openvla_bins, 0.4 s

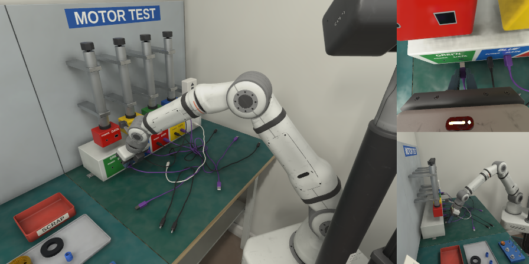R -273 121 932, -40 59 70, 63 -38 67, 14. Base. Camera 616, 0 -87 -49

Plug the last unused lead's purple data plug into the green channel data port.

122 127 131 128 128 128 0 128 128 128
